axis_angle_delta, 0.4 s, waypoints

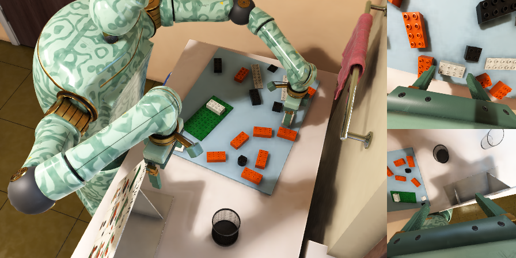R 442 -266 1051, 0 0 -100, 0 -100 0, 110. L 663 241 733, -1 0 -100, 1 100 0, 75. Base. Camera 701 -678 1868, -24 53 -82, 92 38 -2

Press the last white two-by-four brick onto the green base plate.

right position: 0.0 0.0 0.0
left position: -0.1 0.0 -2.1; rotation: 0.05 0.03 -1.00 0.5
base: 0.0 0.0 0.0
